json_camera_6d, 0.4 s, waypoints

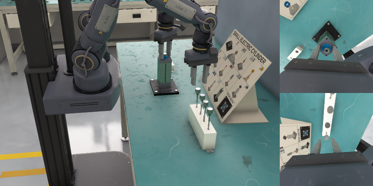R 218 -45 1111, 1 88 48, -95 16 -26, 35. L 115 -175 1379, 1 88 48, -67 36 -65, 43. Base. Camera 680, -1 -88 -48
{"right": {"position": [0.218, -0.045, 1.111], "rotation": [0.308, 0.456, -0.835, -0.951, 0.159, -0.263], "gripper": 0.035}, "left": {"position": [0.115, -0.175, 1.379], "rotation": [0.741, 0.313, -0.594, -0.672, 0.358, -0.649], "gripper": 0.043}, "base": [0.000, 0.000, 0.000]}

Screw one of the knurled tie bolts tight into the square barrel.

{"right": {"position": [0.218, -0.018, 1.125], "rotation": [0.307, 0.456, -0.835, -0.952, 0.158, -0.264], "gripper": 0.035}, "left": {"position": [0.115, -0.175, 1.379], "rotation": [0.741, 0.313, -0.594, -0.672, 0.358, -0.649], "gripper": 0.043}, "base": [0.000, 0.000, 0.000]}
